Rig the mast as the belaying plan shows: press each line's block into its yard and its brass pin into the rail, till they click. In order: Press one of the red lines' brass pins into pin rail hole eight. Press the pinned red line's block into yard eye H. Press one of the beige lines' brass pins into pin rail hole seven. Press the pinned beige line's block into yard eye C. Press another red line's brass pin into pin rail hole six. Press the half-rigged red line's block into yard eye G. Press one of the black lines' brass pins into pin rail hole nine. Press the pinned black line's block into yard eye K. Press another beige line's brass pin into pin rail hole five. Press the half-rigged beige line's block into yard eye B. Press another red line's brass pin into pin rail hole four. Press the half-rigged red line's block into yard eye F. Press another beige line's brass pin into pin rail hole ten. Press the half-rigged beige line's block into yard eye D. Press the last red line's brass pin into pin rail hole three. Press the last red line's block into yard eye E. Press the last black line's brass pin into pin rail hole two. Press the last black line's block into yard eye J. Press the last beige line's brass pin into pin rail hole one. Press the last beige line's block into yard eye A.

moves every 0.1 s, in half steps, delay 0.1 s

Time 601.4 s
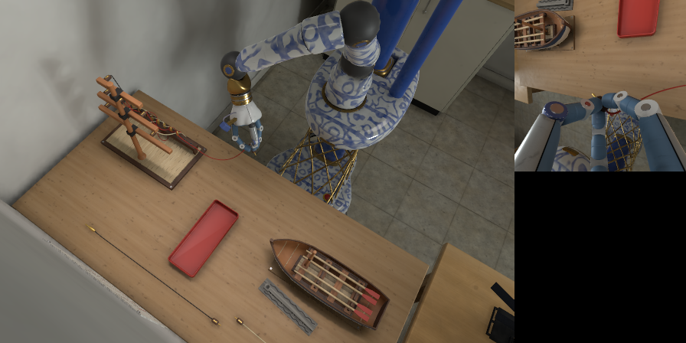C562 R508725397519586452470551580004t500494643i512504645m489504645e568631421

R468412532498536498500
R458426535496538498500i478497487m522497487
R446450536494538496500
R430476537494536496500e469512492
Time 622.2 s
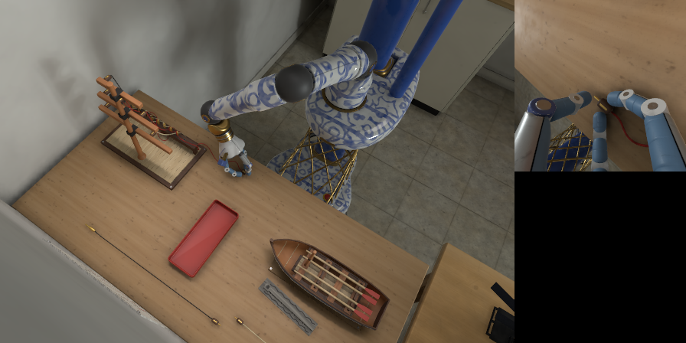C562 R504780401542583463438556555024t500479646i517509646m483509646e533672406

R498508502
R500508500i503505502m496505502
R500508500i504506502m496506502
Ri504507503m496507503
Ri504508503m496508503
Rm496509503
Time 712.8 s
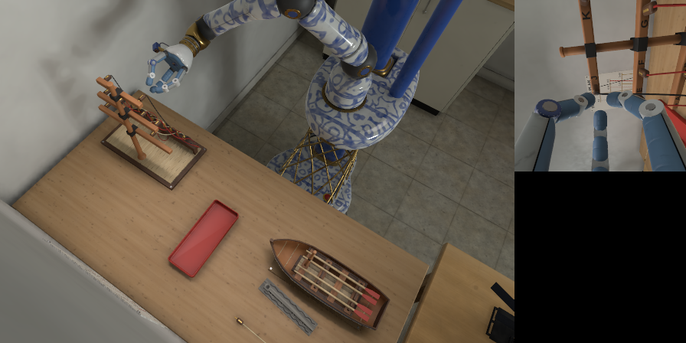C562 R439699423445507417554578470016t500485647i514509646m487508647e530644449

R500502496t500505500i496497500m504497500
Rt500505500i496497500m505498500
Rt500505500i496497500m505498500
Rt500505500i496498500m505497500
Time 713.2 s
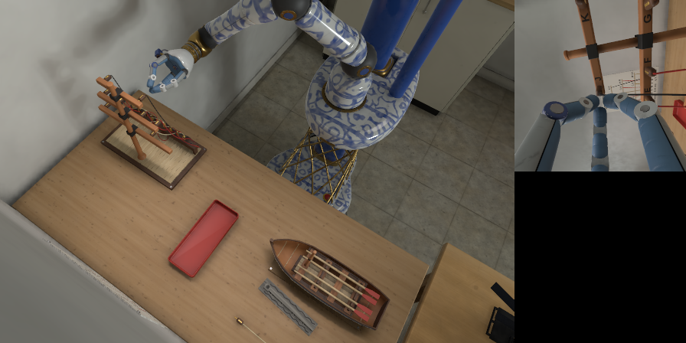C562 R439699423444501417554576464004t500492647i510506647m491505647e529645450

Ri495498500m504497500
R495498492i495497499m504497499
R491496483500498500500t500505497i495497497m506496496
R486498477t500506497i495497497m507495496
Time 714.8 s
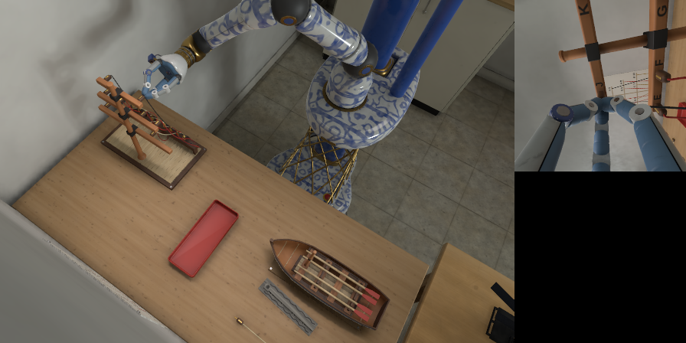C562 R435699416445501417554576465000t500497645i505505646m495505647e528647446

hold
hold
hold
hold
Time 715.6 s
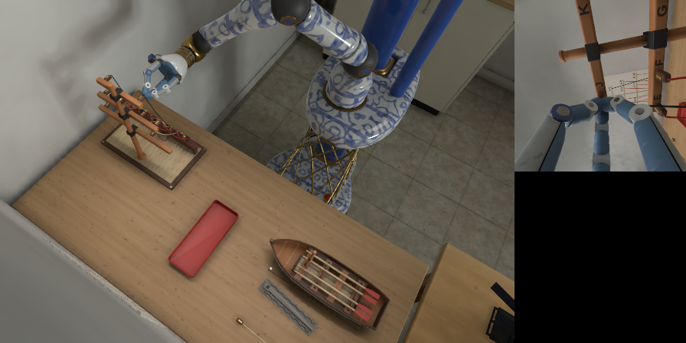C562 R435699416445501417554576465000t500497645i505505646m495505647e528647446

R489502485t500496499i499497498m501497496
R495502492t500489501i507502501m493502499
R502502502i508503502m494502500
R511500515
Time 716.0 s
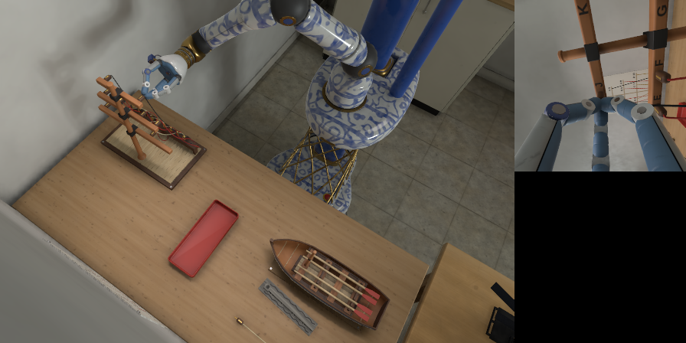C562 R435699416445501417555576465002t500492644i507505644m491506646e528646447

R520500531i506503502m498501501
R529498542i502501501
R533498550i500499500
R536498556i499499500
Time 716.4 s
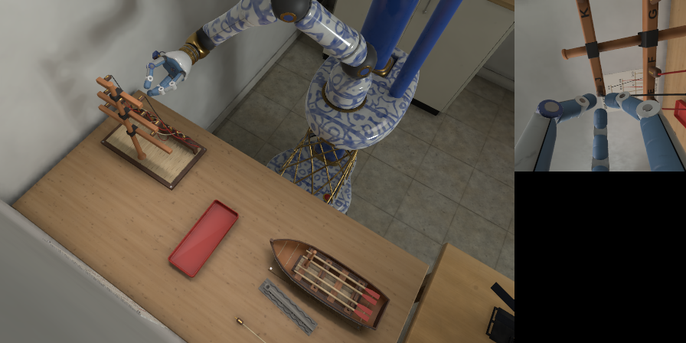C562 R439699423444501417554576465013t500486646i513508647m488507647e530644450

R540494561e507490522
R542492563e507490520
R538492558
R534490552
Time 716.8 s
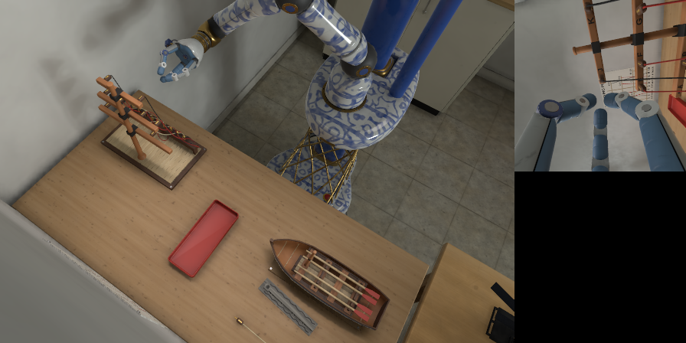C562 R448698436444501417554576464012t500486646i512507647m488507647e532641455

R525492538
R518496525
R509498511
hold
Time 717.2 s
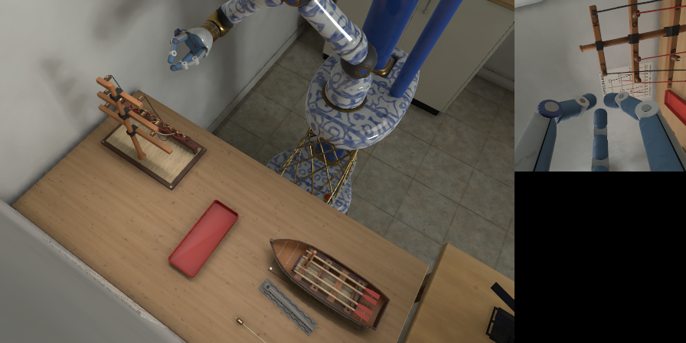C562 R452697443444501417554576464012t500486646i512507647m488507647e533640458

hold
hold
hold
B502502500
B507506500
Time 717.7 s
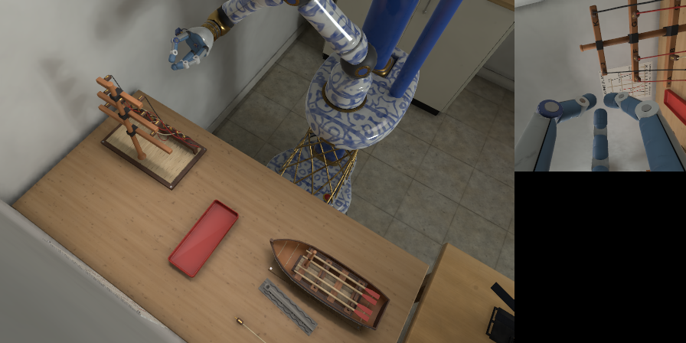C562 R452697443445501417555576465012t500486646i512507647m488507647e533640457

B514513500
B521520500
B529527500
B535532500
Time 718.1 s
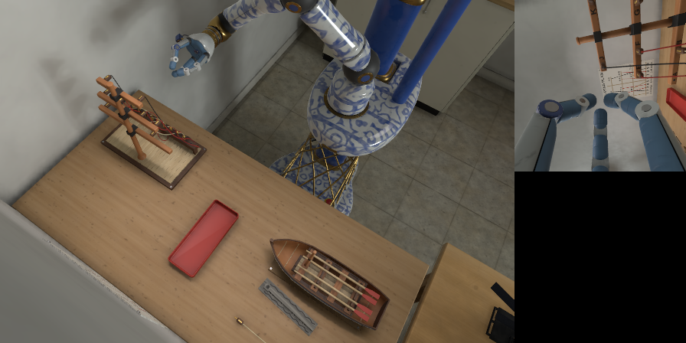C562 R454696432445501417555576465012t500486646i512507647m488507647e535640446

B540537500
B543540500
B545542500
B547543500
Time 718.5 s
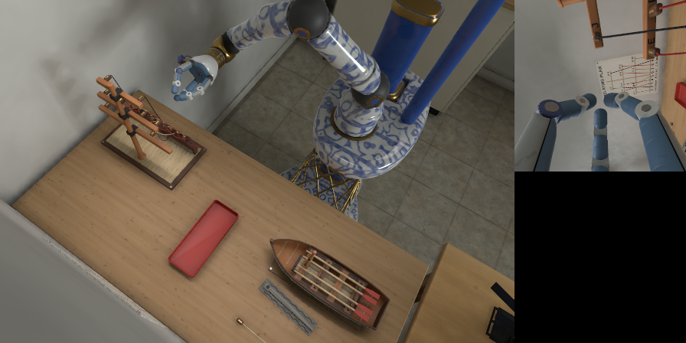C562 R459696408445501417555576465012t500486646i512507647m488507647e539640422

B548544500
B546542500
B543540500
B540537500
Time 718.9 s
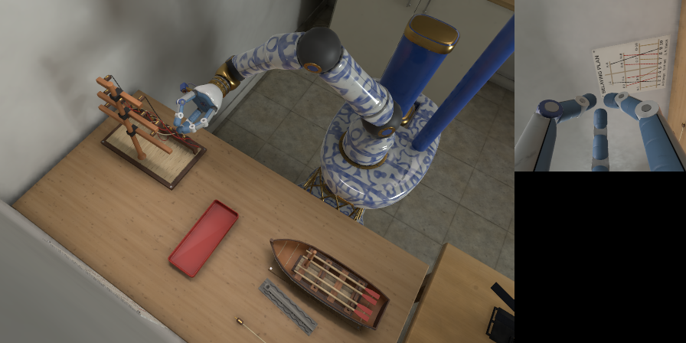C562 R463697382445501417555576465012t500486646i512507647m488507647e544640396

B535532500
B529527500
B522521500
B515514500
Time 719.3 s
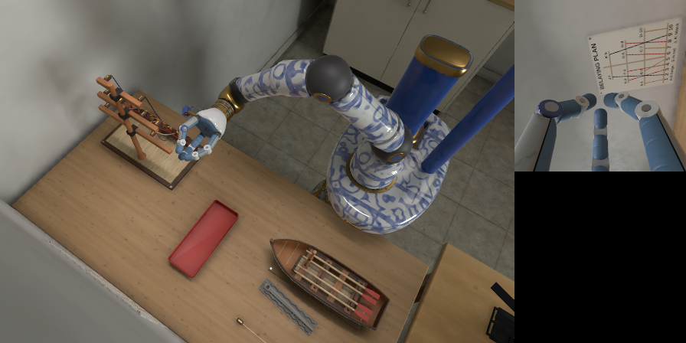C562 R466697365445501417554576465012t500486646i512507647m488507647e547640379

B508507501
hold
hold
hold
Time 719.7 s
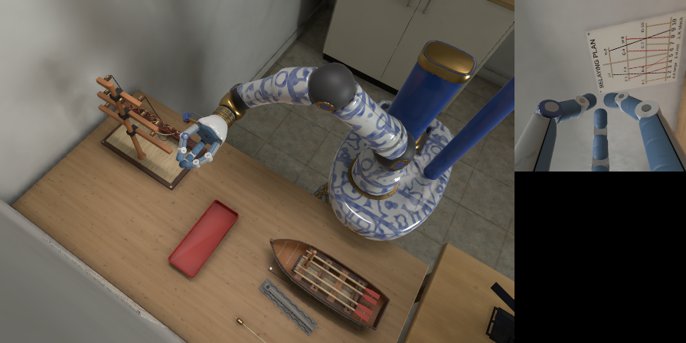C562 R466696362445501417555576465012t500486646i512507647m488507647e547640377

hold
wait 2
Rt500499501i501501501m499500501
Rt500487505i511507504m488506504
Rt500464507i531518506m468518506
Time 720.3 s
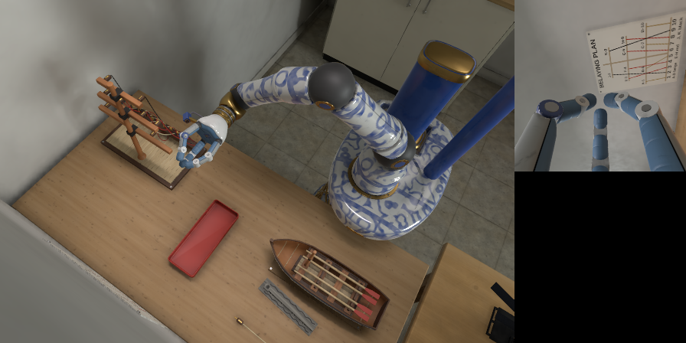C562 R467697362445501417555576465014t500485647i513507647m487508647e547640377

Rt500448502i548528501m452528501
Rt500451496i547527496m454527496
Rt500466493m470518493
Ri514508495
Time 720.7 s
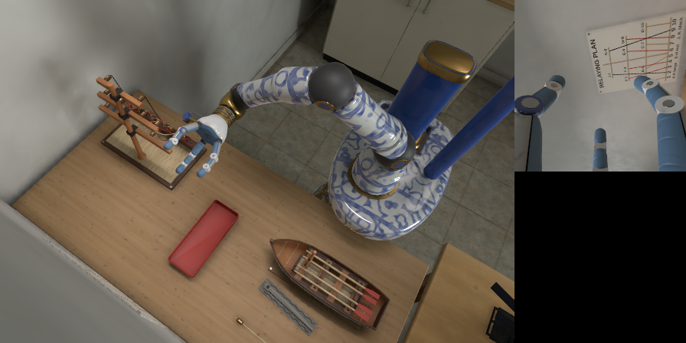C562 R467697362445501417555576465128t500428650i563536650m438536650e547640377

hold
hold
Rt500501500m499500500
R502500498t500508500i497498500m504497500
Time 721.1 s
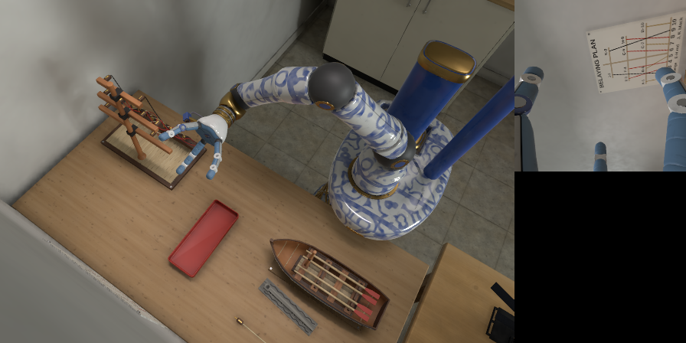C562 R467697362445501417555576465142t500417647i570541647m429541646e547640377

R507504489504498502500t500513500i492495500m509495500
R517510477510496503500t500511500i490494500m510494500
R530518462516494507500t500509500i491495500m510494500
R541526447523492511500t500506500i491495500m510494500
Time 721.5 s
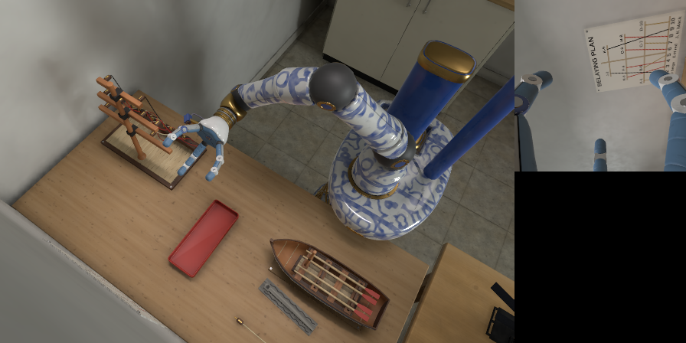C562 R469698359446504416554579469124t500430647i561535647m439535647e549638374

R550534433529488512500t500505500i491495500m510494500
R555536424533484512500t500505500i491495500m510494500
R557538420535484512500t500506500i491495500m510494500
R559538420533482514500t500507500i490495500m510494500
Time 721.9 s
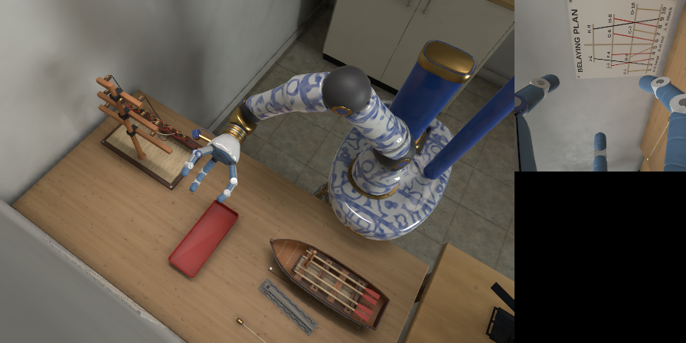C562 R480706345453517413548587491102t500438647i550529647m451528647e556634368

R561540418533480514500t500508499i490494499m510494498e540482461
R557538420533480514500t500508500i490494498m510494494
R559540420533478514500t500508500i490494493m510494490
R561540420531476512500t500508500i490494489m511494488
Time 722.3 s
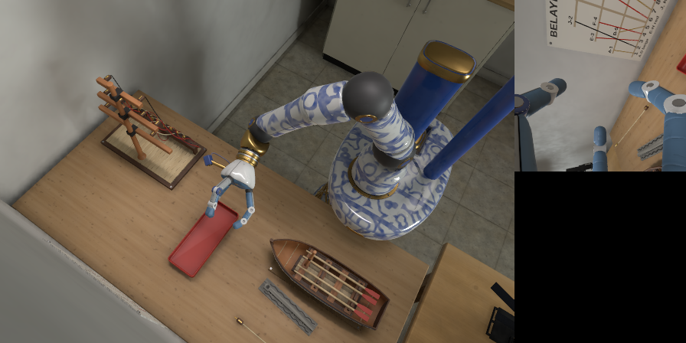C562 R492714328462533414537591519076t500448647i538522645m465520643e564630361

R559538420529476512500t500510496i490494489m510494492
R557538420529476512500t500512492i490495493m510495496
R559538420529474514500t500512489i491495497m509495499
R559538420527474512500t500512490i492495499m505497500
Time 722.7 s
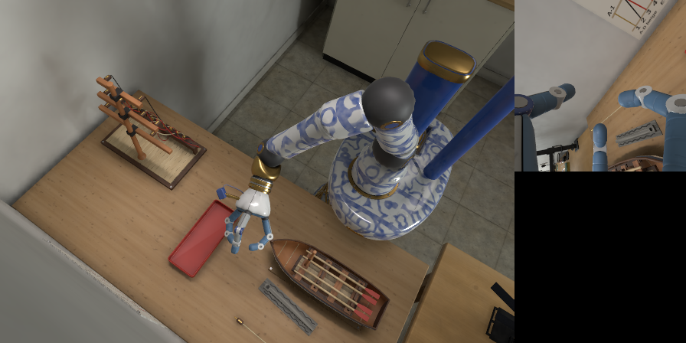C562 R505723311473548417523587543047t500462641i525515634m477513633e572628355

R559538418525472512500t500509494m505497500
R561540418525470512500t500507497i495497499
R559538420525470510500t500505499
R559538420523470511500t500505500
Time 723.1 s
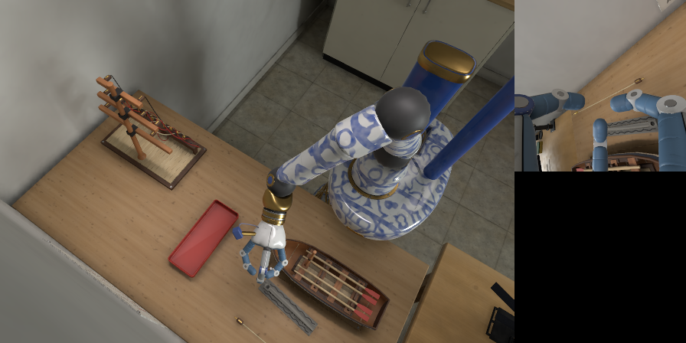C562 R518732294485561422504579561029t500473633i518510633m483510633e576628349

R559540420521470511500t500504500e519514451
R559540420521468509500m501499499
R559540418521466509500t500504498i494497497m506497496
R559538420519466509500t500503500i499500500m500500499
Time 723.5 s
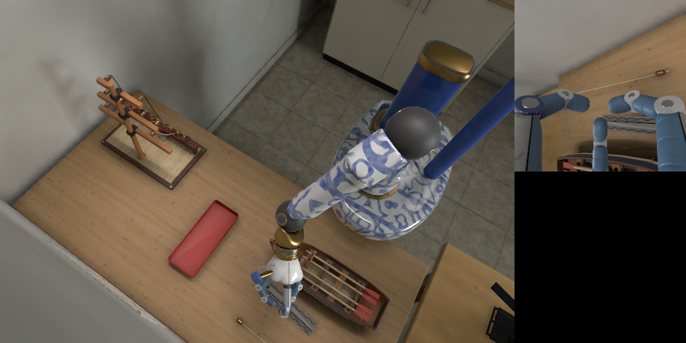C562 R531741277497572431483568572024t500478633i516509632m484509632e580632338

R559538418518466507500t500503499i496498498m503498498
R561540418516466507500t500501501i503501502m497502502
R559540418514464507500
R559538420514464505500
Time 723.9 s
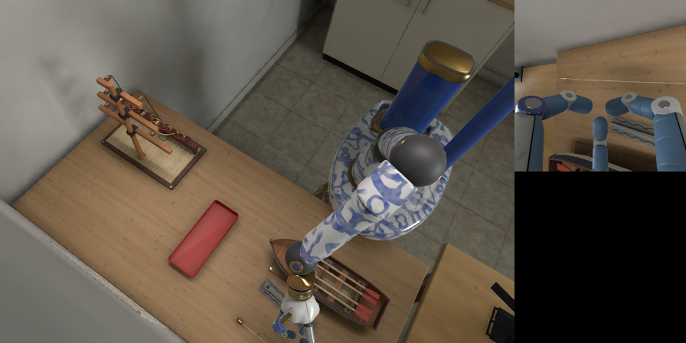C562 R544750260509581442461557573019t500481632i514508632m485509631e582639327

R559538420514464503500i501501500e522554436
R559540420512464503500e524560434
R559540420510464501500
R557538422510464501500
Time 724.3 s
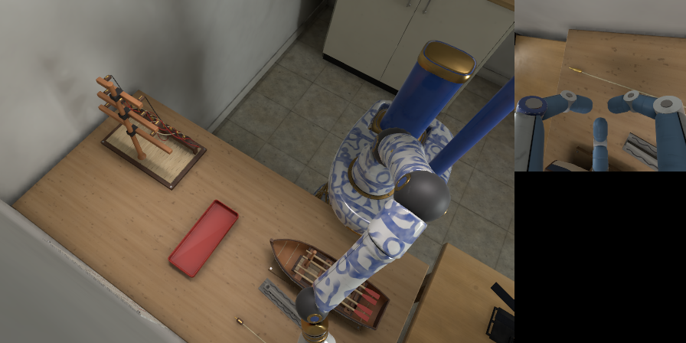C562 R556758244521587455441548565022t500481633i516509632m484510632e587652313

R548534433508468499500
R542528445506472500500
R528520462504482500500
R516510475502490500500
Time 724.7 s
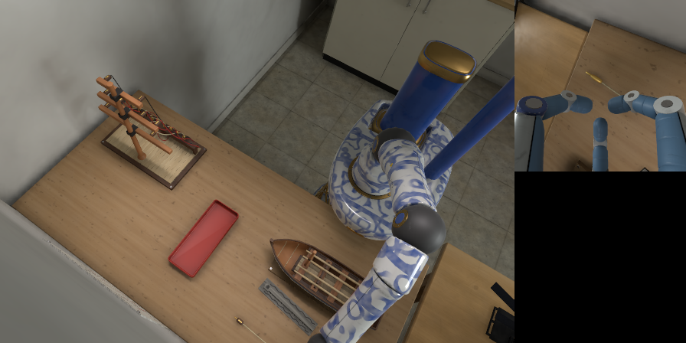C562 R566765231530589467428544553022t500481633i516509632m484510632e588664305

R507504487
hold
hold
hold
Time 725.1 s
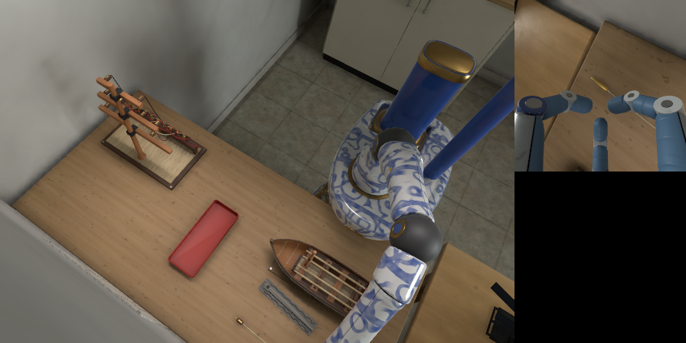C562 R568766228531590468426544551022t500481633i516509632m484510632e588666304

hold
R504512498502500498500
R508526493504500496500
R511546487506500494500
R515558483506500494500
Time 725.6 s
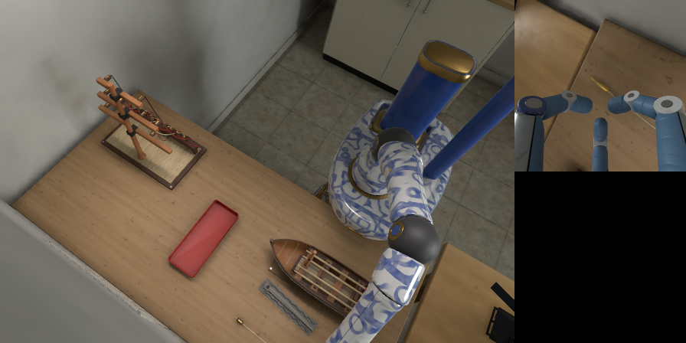C562 R569770227533589470427544552022t500481633i516509632m484510632e587672302

R517558483506502496500
R517550485504502496500
R515538489
R510526493
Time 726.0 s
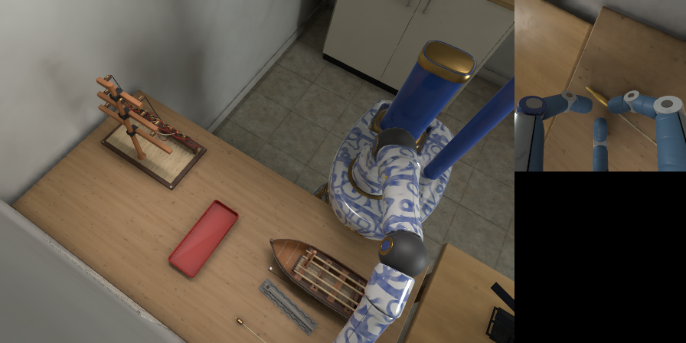C562 R573782224536589473429545554022t500481633i516509632m484510632e586682299

R504516496
R500510498
hold
Ri501501502
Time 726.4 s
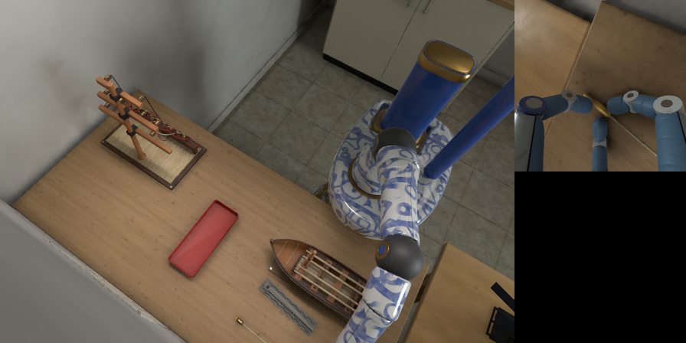C562 R573784223536589473429545554021t500481633i516508631m484508631e586684299

Ri501502502m500502502
hold
Rt500503500i499501502m501501502
R502508500t500505500i497499502m504499502
Rt500505500i497499501m504499501
R502508500t500505500i496499501m504499501
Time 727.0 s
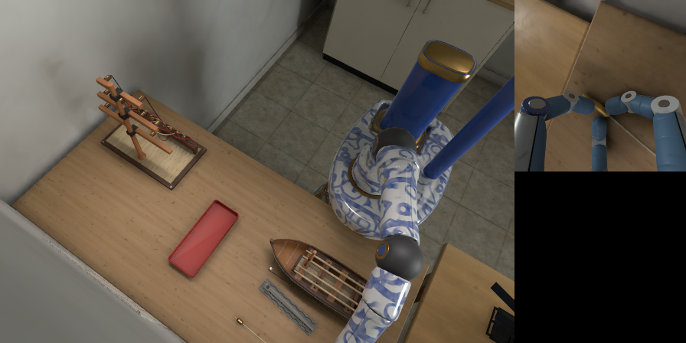C562 R573784223536589473429545554013t500485633i513506631m487506632e586684299

Rt500504500i496499501m504499501
Rt500499500i496499501m504499501
R500508500i501501501m504499501
Rt500501499i499501499m501501499
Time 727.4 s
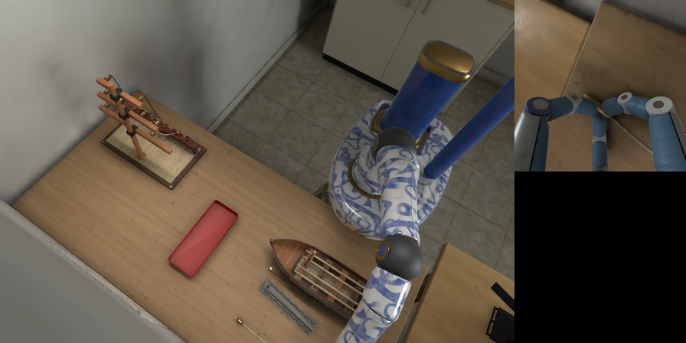C562 R573784223536589472429545554008t500486632i511504632m490504632e586684299

Rt500504498i496500498m503500498
Rt500505498i494499497m504500497
Rm505499497
hold
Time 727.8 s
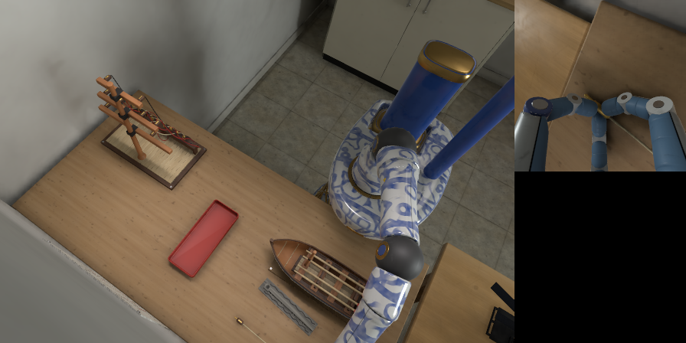C562 R574784223536589472429545554007t500488631i511505632m490504632e586684299

Rt500502500
R500504500
R500500500
R500492500
R500480500
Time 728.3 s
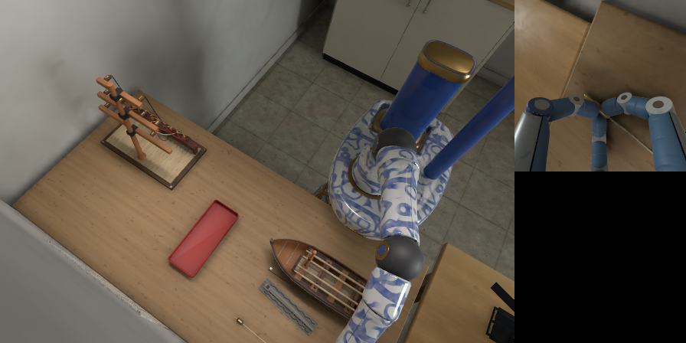C562 R574784223536589473429545554006t500490631i511505632m490504632e586683299

R500468500t500500501i494498497m506499497
R500462502t500499501i495499497
R500466502
R500474500
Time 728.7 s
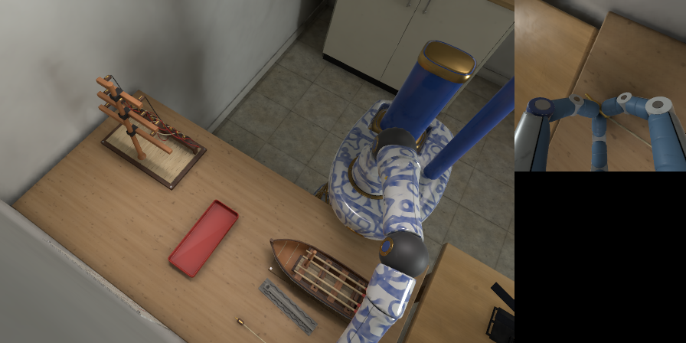C562 R574778223536589472429545554006t500490631i510505632m490504632e587680300

R500486500
hold
hold
Ri494499497
Rm506500496
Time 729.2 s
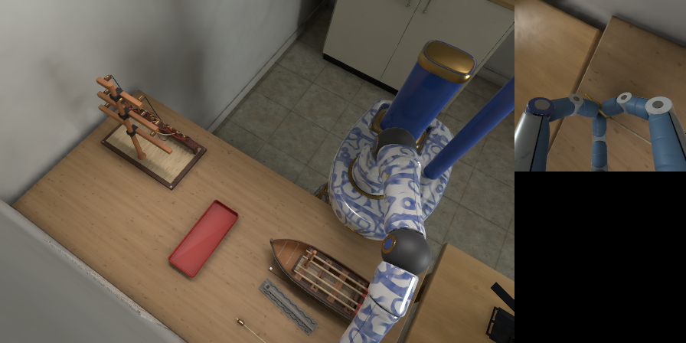C562 R574775223536589473429545554006t500489631i510505632m490504632e587677300

hold
Rt500499501i494499496
R496494502500498502500t500500501
R490486507498494504500i493499495m507499495e506490502
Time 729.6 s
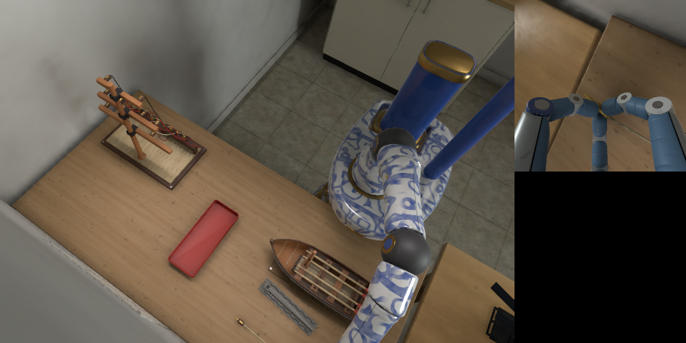C562 R574775223536589473429545554006t500489631i510505632m490505632e588677300

R479472515496490506500t500501500m507498495
R468456524495484508500
R456440533491476513500
R449428539489472517500t500499501i494499497m506499496
